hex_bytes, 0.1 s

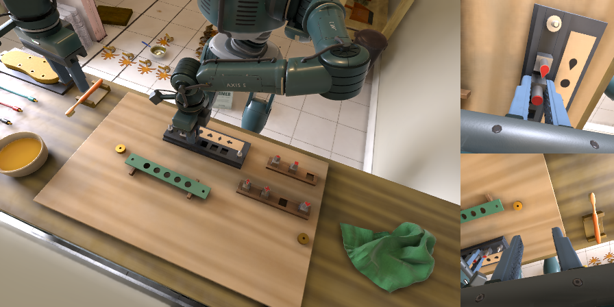R -307 401 421, 0 100 0, -89 0 46, 40. L -57 577 418, 1 100 -1, 37 0 93, 18. Base. Camera 1486, 7 84 53, 100 -8 0

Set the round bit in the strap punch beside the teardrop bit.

800800800800800800A22801800821800800800E3F800800800
